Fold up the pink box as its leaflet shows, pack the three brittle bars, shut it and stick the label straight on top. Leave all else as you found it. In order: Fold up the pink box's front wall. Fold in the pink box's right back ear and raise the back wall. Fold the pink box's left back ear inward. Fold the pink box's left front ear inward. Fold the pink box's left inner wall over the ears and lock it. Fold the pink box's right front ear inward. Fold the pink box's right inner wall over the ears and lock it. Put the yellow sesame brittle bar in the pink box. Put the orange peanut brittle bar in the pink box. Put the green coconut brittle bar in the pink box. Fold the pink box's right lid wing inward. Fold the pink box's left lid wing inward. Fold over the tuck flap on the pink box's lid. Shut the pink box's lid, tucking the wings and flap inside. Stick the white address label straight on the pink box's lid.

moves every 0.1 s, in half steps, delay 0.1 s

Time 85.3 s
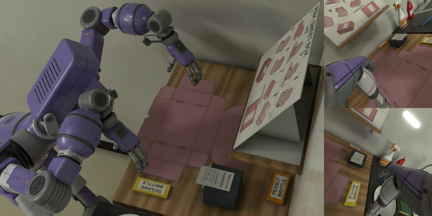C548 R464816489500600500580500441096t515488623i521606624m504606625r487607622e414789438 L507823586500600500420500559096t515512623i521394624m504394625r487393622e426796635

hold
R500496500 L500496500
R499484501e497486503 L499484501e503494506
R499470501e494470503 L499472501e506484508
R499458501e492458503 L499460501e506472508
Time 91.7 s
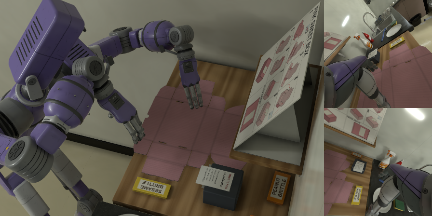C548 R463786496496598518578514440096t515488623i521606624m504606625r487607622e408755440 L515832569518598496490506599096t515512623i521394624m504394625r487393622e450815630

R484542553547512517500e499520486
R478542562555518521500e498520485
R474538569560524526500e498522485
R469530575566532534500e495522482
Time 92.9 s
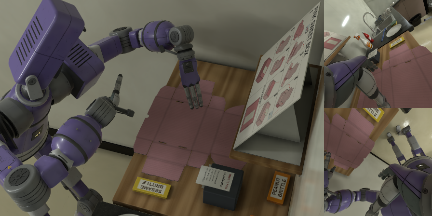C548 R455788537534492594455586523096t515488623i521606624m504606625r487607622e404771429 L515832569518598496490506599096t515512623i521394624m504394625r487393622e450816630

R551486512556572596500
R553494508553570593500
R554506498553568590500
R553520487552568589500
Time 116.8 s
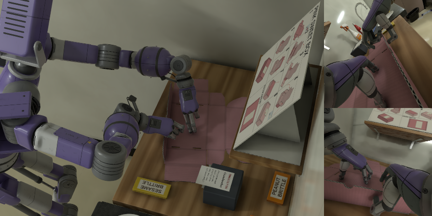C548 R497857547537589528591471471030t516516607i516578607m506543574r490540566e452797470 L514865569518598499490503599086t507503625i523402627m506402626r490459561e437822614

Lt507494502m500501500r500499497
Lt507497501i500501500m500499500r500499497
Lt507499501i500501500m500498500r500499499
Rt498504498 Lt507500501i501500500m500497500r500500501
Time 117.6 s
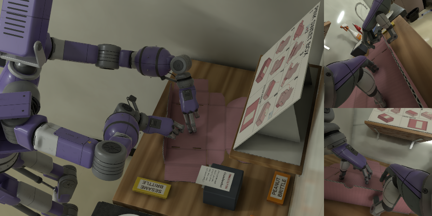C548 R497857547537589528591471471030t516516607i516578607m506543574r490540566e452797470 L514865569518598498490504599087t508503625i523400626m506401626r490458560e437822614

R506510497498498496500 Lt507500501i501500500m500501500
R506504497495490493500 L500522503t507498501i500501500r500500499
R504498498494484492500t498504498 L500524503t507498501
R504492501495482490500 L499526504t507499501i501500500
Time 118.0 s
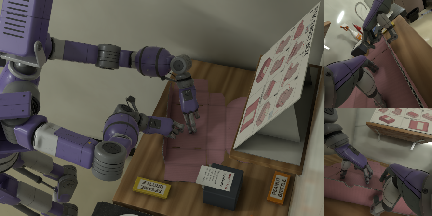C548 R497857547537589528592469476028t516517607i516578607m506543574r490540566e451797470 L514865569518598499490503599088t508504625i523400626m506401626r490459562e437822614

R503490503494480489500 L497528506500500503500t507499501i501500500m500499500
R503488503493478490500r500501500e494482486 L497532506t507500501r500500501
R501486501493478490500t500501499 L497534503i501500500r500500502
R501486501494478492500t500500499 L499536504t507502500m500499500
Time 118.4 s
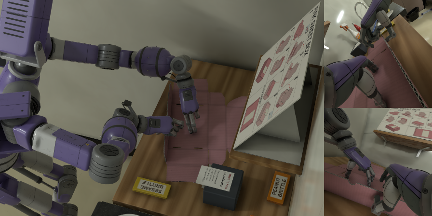C548 R496855548539587529592462490027t515519606i516578607m506543574r490539566e450795466 L514865569519598499490503599089t508504625i522399626m506401626r490459561e437822614

R501492501494482495500t500499500 L497538506t507500500
R504498501t500499500 L497538506t507499501i501500500m500501500
Rt500499500 Lt507499501m500501500
Li501499500m500500499
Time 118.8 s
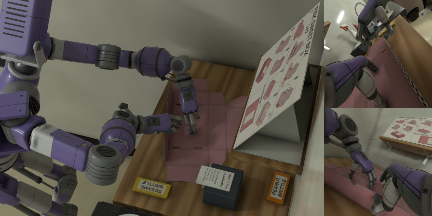C548 R496853548540587530591458502028t515518606i516578607m506543574r490540566e449793464 L514865568519598499490503599090t508505624i522400626m506401626r490459562e437822614

Lt507500501m500499500
R515504498503502503500t501499500 L497538506502498504500t507501501
R531506493509504505500 L497540506504498504500r500501501
R545512487515506511500 Lt507500501i502500500m500501500
R549520485516508515500e495504493 L499540504t507498501i502501500m500502500r500500499
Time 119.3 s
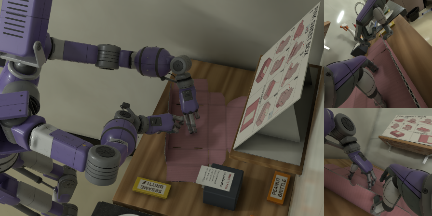C548 R499852547538586533592460499029t516516607i516578607m506543574r490540566e448793462 L514866569519598499490503599089t508504624i522399626m506400625r490459563e437822614

R548528484513508518500
R542532487508506515500t498500500 Lr500499498
R531528490502504510500t497500500 Lt507499501
Lt507500501m500499500
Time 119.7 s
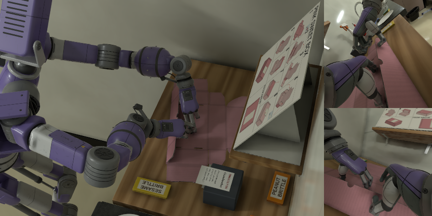C548 R506856545531587539595469492029t518516607i516578607m506543574r490540566e448794462 L514866569519598499490503599089t508504624i522399625m506402625r490459562e437822614

R508510497t497501499 Li501500500
Rt497501499 Lt507501500r500500501
Lm500499500
Lr500501502
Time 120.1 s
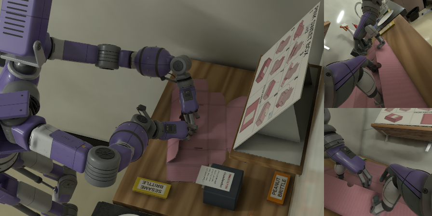C548 R508857545530587538595471492029t516517607i516578607m506543574r490540566e448794463 L514866569519598499490503599089t508505624i522399625m506401625r490459562e437822614

Rt497500500 Lt507501501
hold
Lr500500501
Lt507502500m500499500
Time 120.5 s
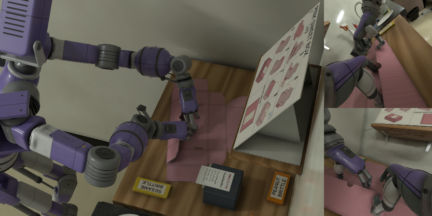C548 R508857545530587538595471492029t515516607i516578607m506543574r490540566e448794463 L514866569519598499490503599089t508504624i522399625m506400625r490460563e437822614

Lt507501500
hold
Rt499501499
hold
Lt507501501
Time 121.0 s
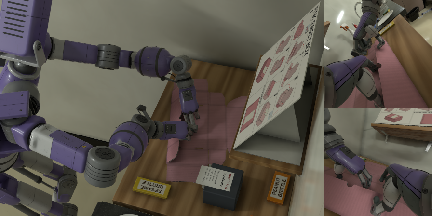C548 R508857545530587538595471492029t515517607i516578607m506543574r490540566e448794463 L514866569519598499490503599090t508505624i522399625m506399626r490459564e437822614

hold
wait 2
Lt507500501m500501500
Rt499500500 Lt507499501i502501501r500500499
Rt500500499 Lm500502500
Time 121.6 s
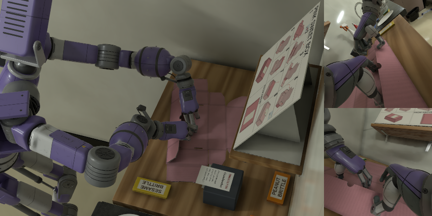C548 R508857545530587538595471492029t515517607i516578607m506543574r490540566e448794463 L514866569519598499490503599090t508504624i522399625m506400626r490459564e437822614

Rt500500499 Lt507498501r500499498
Rt500500499 Lt507495501i501503500m500503500r500500497
R499502499496498504500t501500500i500495500 L499534504t507492502i501504500m500504500r500500497
R488496495490496510500t500499500 L499526504r500500497
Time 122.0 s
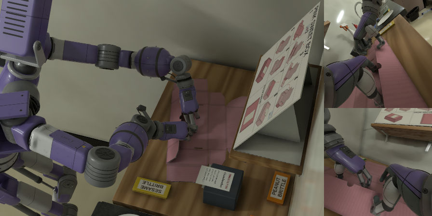C548 R508857545530587538595471492029t516517607i516578607m506543574r490540566e448794463 L514866569519598499490503599089t508505624i522400626m506401625r490459562e437822614

R479496494488496513500t499500500i501495500e501464501 L499516504t507495502i501503501m500500501r500499497
R472502498489498515500t499500500i501495500 L497508503t507497501m500499500
R466508504492500514500i500495500 L497498503t507499501i501503501m500499500r500499500
R465512506493502513500i500495500 L499490501t506501501i501502501m500498500r500500502
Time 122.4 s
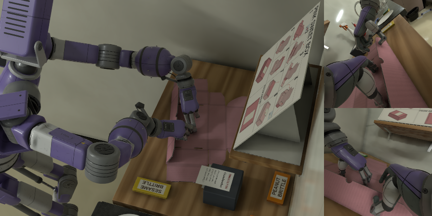C548 R502857544521592532598479495025t516516607i517570607m506543574r490540566e448788463 L514865569518598500490502599087t510503625i522399626m506402626r490458558e437822614

R466510504495504512500i501495500 L496486502500496503500t504502500r500501503
R466510507495504512500i501495500 L487488502500492506500t501505499i501498499m500497500r500502507
R466510507495502514500i501495500 L479494502497488509500t500504499i500499499r500501506
R472508507495502512500i500495500e506488511 L482498502499490507500
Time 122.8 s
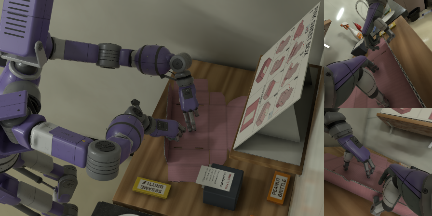C548 R496858545515595528599486494023t516516607i518565608m506543574r490540566e449787464 L513863569515599501487501599089t515505625i523400626m506400626r490459562e436822616

R485504502i500495500 L490500499499494504500i500497499
Ri500495500
Ri501495500 L500502500
R500500500i501495500 L500500500
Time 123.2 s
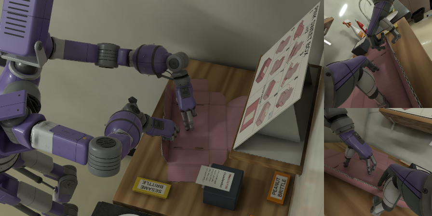C548 R492859545511596526599491493019t516517607i518559608m506543574r490540566e450786466 L510863569512599501482501598092t515508624i523403627m506399625r490460566e435824618

Ri501495500
Ri500495500
R494504500499500501500t500503500i500498499 L497500500500498503500
R487506502499500504500t501512498i502492495m500500498r500500498 L492500500499494504500
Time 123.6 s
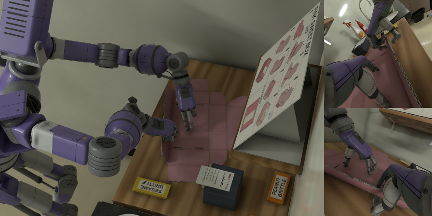C548 R492859545511596526599491493017t516517607i519553608m506543574r490540566e450786466 L510863569512599501482501598092t515508624i523402627m506399625r490460566e435824618

R487504502499500504500t500504500i500498500m500501500r500501500 L485500502499492507500
Rt501504500i499500501m500500501r500500501 L480500504499490507500
Rt501504500m500500501r500500501 L479498502499488510500
L479498502499486510500
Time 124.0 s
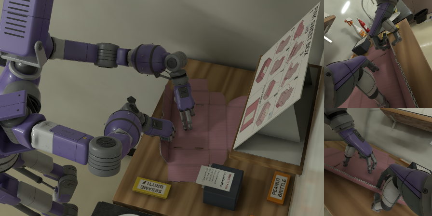C548 R490860545509596525600493493008t517524607i520550607m506544574r490540566e450786466 L507862570507600501476501597092t515508624i523402627m506399625r490460566e433826620

Rt501505500 L477496501499486510500
Rt500505500 L476498502497486509500
R488500508500498500500t500505500 L464500510499490507500
R471498517t500505500 L450500519
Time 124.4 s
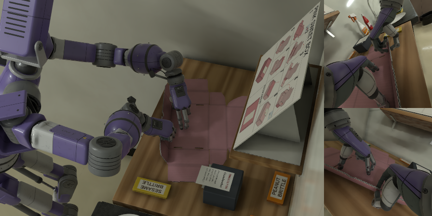C548 R490860545509596525600493493001t518531607i519551608m506544574r490540566e450786466 L501862570501600500466500594092t515508624i523402627m506399625r490460566e430829625

R461498521500498500500i500499500 L447500525500498500500
R461498524500496500500t501510495i502491494m500500498r500500498 L454500523500496500500
R464500521t503519488i504483487m500500497r500500497e508500515 L461502521t502500500
R467500518500498500500t503524483i505479482m500500497e508498518 L465502520499498501500
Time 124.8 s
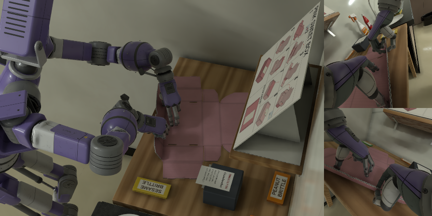C548 R483859549508596526600493495000t517534607i519551608m506544574r490541566e451787468 L492861574501600500464500593092t513507624i523402627m506399625r490460566e424832631

R478500512500498500500t503523484i505480483m500500497r500500497 L475502515499498501500t503501500
R489502506t503525483i505479482m500500497r500500497 L486500506
Rm500500497r500500497 L496502502
Rm500500497r500500497 Lt504502500
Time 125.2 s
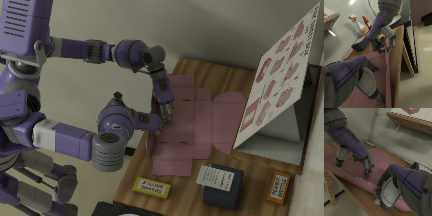C548 R478859552508596526600492497000t518535606i520549607m506544570r490542563e452787470 L487861577500600500463500593091t513506624i523402627m506399625r490460566e420834636

R500504500
Rm500500497r500501497
hold
hold
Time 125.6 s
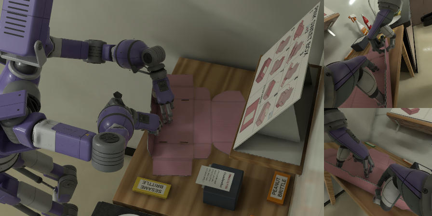C548 R478859552508596526600492497000t518535606i520549607m506545567r490543559e452787470 L487862577500600500463500593092t515507624i523402627m506399625r490460566e420834636

Rt501516491i503486490m500500499 L516502504501508493500t501497500i501498499m500504500
Rt500503499i500497499m500499500r500500501 L533504506502518486500t500496500i501504499
Rt500499500i500501500 L543504507504522481500t499496500m500505500
Rt500498499i500501500 L541504508504522481500t499496500i500503498m500505500
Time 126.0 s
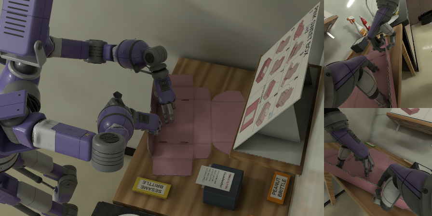C548 R478859552508596526600492497000t518535607i519549607m506545567r490543558e452787470 L490862578505600501469501595087t516505625i524404627m506402625r490460566e421833635

Rt500498499i500502500 L539504508504520484500t500496500
R503498497t500498500i500503501m500500501 L534506507502518486500t500495501i500499500
R505464486500494500500t500493502i499510501m500500502r500499502 L527508503502514489500t500485501i499506501m500507500r500500498
R510432471499488499500t499488501i498516500m500499504r500498504 L516510501503508491500t500499500i500502500m500501500r500501500
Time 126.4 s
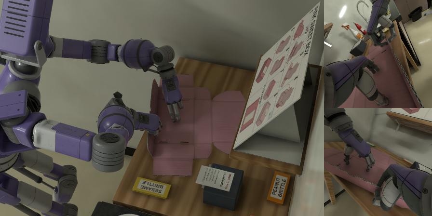C548 R478859552508596526600493497001t518532606i520551608m506544567r490543559e452787470 L499863580517599501483501599078t515500625i524406625m506406625r490460566e425830632

R527440459494478497500t498484500i497519500m500499505r500498505e465454443 L507512501t500494500i500505500m500504500r500500499
R541472456493468496500t497486503i497518499m500500505r500498504e461468442 L501514501t500508499i500496500m500497500r500500501
R553494454493462496500t498493502m500500503r500499503e463482446 L501514501500500500500i500497500r500500501
R555500455493462496500t499499500e469484460 L501518501t500507499i500496500
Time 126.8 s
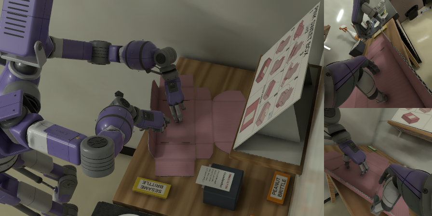C548 R484849543505597523598491516030t516514609i516574608m506544573r490540565e443778457 L501865580521598501487502599071t515496625i524410626m506409626r490460565e425831631

R556504454493462493500t501503497e476490473 Lt500503499i500495499
R554508457494462495500e482504478 L500518500t500501500
R555510461493462496500e490512485 Li501494499
R555518467493462496500e500514497
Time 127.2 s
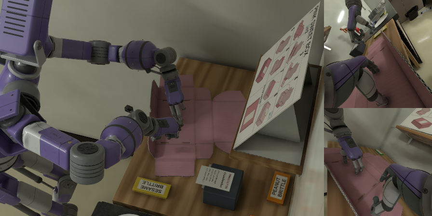C548 R495850534503598519590489542029t516516607i516578607m506543574r490540566e439778452 L501865580521598501487502599078t515501624i523407625m506407625r490460566e425831631

R557522477493464493500e510514510 Lt500499500
R556526484493464493500e516526515 Li501496500
R555534491493464493500
R556538495493462493500 Lt500499500
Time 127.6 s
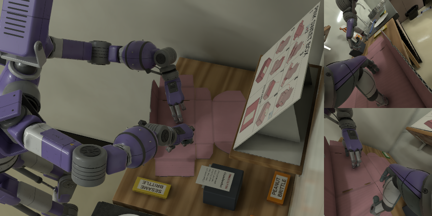C548 R505854530502599515577489562029t516516607i516578607m506543574r490540566e441781454 L501865580521598501487502599078t515500624i523407625m506407625r490460566e425831631

R561540499493462493500
R558538499491462495500
R558536499493462493500
R555530496494466495500
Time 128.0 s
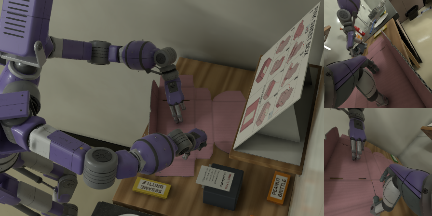C548 R517861529502599510558490581029t516516607i516578607m506543574r490540566e447794461 L501865580521598501487502599078t515500624i523407625m506407625r490460566e425831631

R540522498496476496500
R520510499497488497500
hold
R504502498
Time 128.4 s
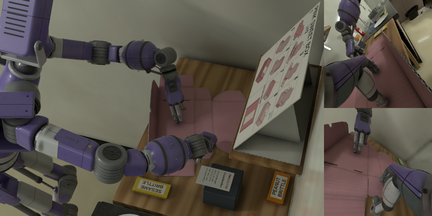C548 R525866529503600508542491591029t516516607i516578607m506543574r490540566e452802472 L501865580521598501487502599078t515500624i523406625m506407625r490460566e425831631

Li501497500
hold
R503502500 Li502497499
R507508501 L500522500
R510516501500498500500 L500528500
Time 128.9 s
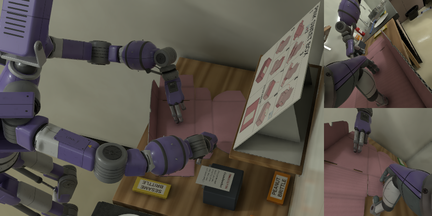C548 R525866529504600508542491590029t516516607i516578607m506543574r490540566e452803472 L501865580521598501487502599078t515500624i524407625m506407625r490460566e425831631

R510518501
R510516501500498500500 Li501497500
R509512503500498500500 Lt500498500
R509510503
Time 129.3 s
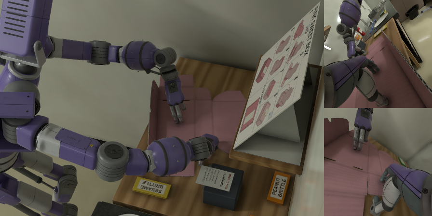C548 R527869529503600508540491591029t516516607i516578607m506543574r490540566e453805476 L501865580521598501487502599078t515501624i524407625m506407625r490460566e425831630

R507508501
hold
Rt499500500
Lt500497501i501497501
R503506500 L500528500
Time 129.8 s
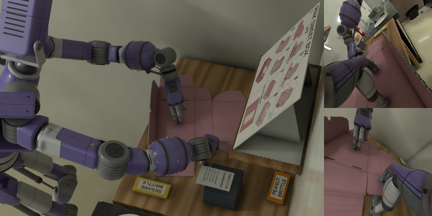C548 R527869529504600508540491591029t516516607i516578607m506543574r490540566e453805477 L501865580521598501487502599078t515500624i524407625m506407625r490460566e425831630

R503506506 L500534500
R503504511 L500538500
R503504514 L500540500
R505504515 Lt500496501m500501500
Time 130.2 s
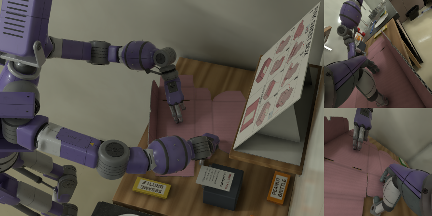C548 R527869530504600508540492591030t515516607i516578607m506543574r490540566e453805478 L501865580522598500487503599078t515501624i523408626m506407625r490460566e425831630

Lt501491501i500499500m500503500r500499498
Rt501502499 L500540503t501486501i500502500m500505500r500500497
Lt501482500i500503500m500506499r500500497
Rt502503499 L501540501t501484500r500500497
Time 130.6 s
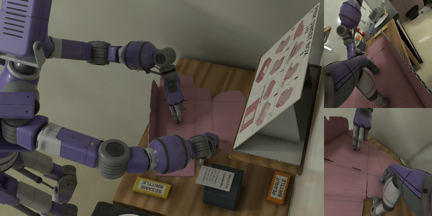C548 R527869531504600507540492591031t515515607i516578607m506543574r490540566e453805478 L501865580522598500487503599075t514500624i523407626m506412625r490460563e425831631

R503506511503500500500t502504499 Lt501489501i501503500m500499500r500500497
R503500508515498495500 Lt502493501m500497501r500500497
R502494507528496490500 Lt502496501i501502500m500496501r500500497
R500488506535496486500t502504498e482528464 Lt502496500i501501500m500497500r500499498
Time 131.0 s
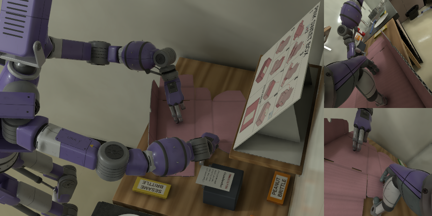C548 R527869531506599514539485591030t515515607i516578607m506543574r490540566e453806477 L501865579522598500487502599074t513499624i523408625m506411625r490460560e425831630

R502482507538496486500t502504498 Lt502497500i501500500r500499500
R502478510536494487500t503504498 Lm500498500r500499502
R501476514533494487500t503504498 Lt502497501i501499501r500500503
R499474521525492491500 Lt502497501r500501503
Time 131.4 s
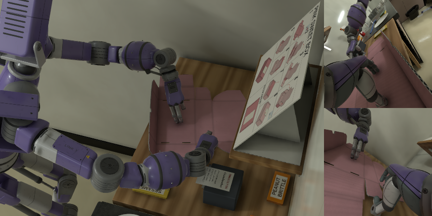C548 R527863531516590540532457585029t515517607i516578607m506543574r490540566e448814470 L501865579522598500487503599076t513500624i522409625m506408626r490459561e425831630

R500474527515490495500 Lt502498501
R499476537503488500500 Lr500500502
R500484544492488506500t504502499
R499492554482486508500t504500500 Lm500499500
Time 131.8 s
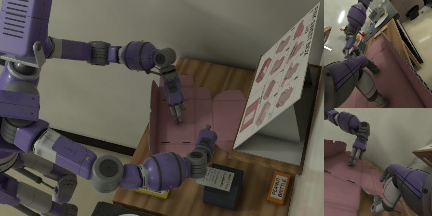C548 R527857534515588544526453585026t515519606i516578607m506543574r490540566e448814470 L501865579522598500487503599077t513501624i522410626m506408626r490459563e425831630

R499502559479484508500 Li502497500r500500501
R501512561476482500500t503497501
R501522561471478493500t503496502
R501530561473478488500t503494502
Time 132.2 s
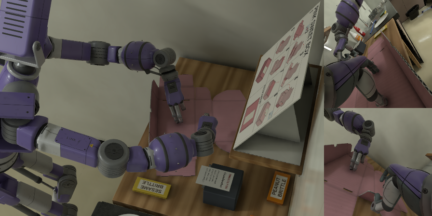C548 R527852544511595528514471595022t517523604i516578607m506543574r490540566e455805482 L501865579522598500487503599076t513500624i522409626m506407626r490459564e425831630

R499536559477482487500t503492503
R504520558484490482500t501494502
R503514552485498481500
R505524548487502482500t498498500
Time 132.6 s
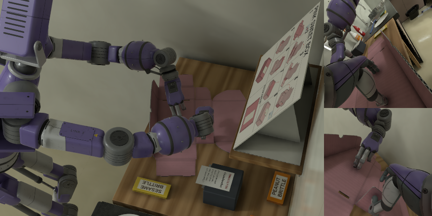C548 R526857554518597516503483598031t519514607i516578607m506543574r490540566e456804489 L501865579522598500487502599076t514499624i523409625m506407626r490459564e425831631

R504530542489502482500t498500500
R504524528t497501499
R505514510498500496500t498502499
hold
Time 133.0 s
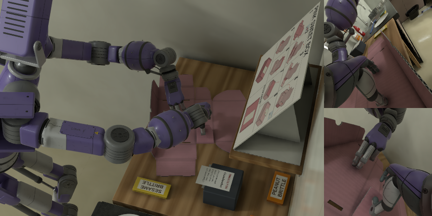C548 R527862561528596510503489599031t517514607i516578607m506543574r490540566e456805491 L501865579522598500487503599076t514500624i522409626m506407626r490459564e425831630

Rt499502499
hold
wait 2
R506508500
hold
